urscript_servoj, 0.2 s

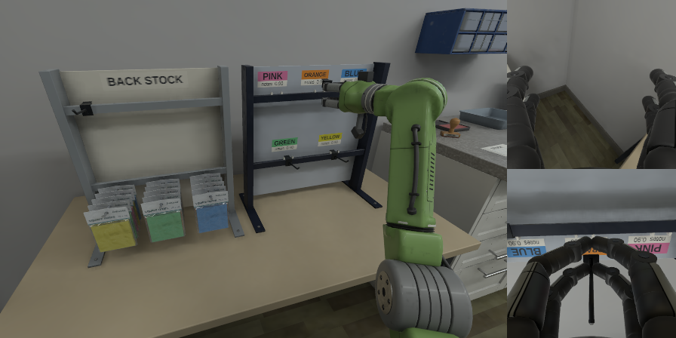R joints 16 42 65 41 52 -79 -83, 765 -269 391, 97 20 -9, -20 98 0, 0, tips 18 -6 146, 18 7 146, -18 8 147, -18 -9 147. L joints 58 23 73 93 122 145 -136, 325 586 371, 52 83 -20, 85 -48 21, 126, tips 18 74 147, 18 -74 147, -18 -74 147, -18 74 147. Torso joints 369. Base. Head -5 27. Camera 124 -8 506, 89 -8 -46, -9 -100 0
servoj([0.2741, 0.7389, 1.1288, 0.7191, 0.9148, -1.3826, -1.4419]) # right
rq_move(255) # right
set_thumb([0.018, -0.006, 0.146]) # right
set_index([0.018, 0.007, 0.146]) # right
set_middle([-0.018, 0.008, 0.147]) # right
set_ring([-0.018, -0.009, 0.147]) # right
servoj([1.0144, 0.4082, 1.2786, 1.6292, 2.1291, 2.5387, -2.3703]) # left
rq_move(0) # left
set_thumb([0.018, 0.074, 0.147]) # left
set_index([0.018, -0.074, 0.147]) # left
set_middle([-0.018, -0.074, 0.147]) # left
set_ring([-0.018, 0.074, 0.147]) # left
set_torso([0.369])
set_base([0.000, 0.000, 0.0000])
set_head([-0.0865, 0.4723])

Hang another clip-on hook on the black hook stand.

servoj([0.2848, 0.7796, 1.0842, 0.6943, 0.9176, -1.3483, -1.4747]) # right
set_thumb([0.018, -0.003, 0.144]) # right
set_index([0.018, 0.004, 0.144]) # right
set_middle([-0.018, 0.001, 0.144]) # right
set_ring([-0.018, -0.002, 0.144]) # right
servoj([1.0152, 0.4082, 1.2797, 1.6280, 2.1283, 2.5396, -2.3709]) # left
set_base([0.000, 0.000, -0.0002])
set_head([-0.0885, 0.4740])
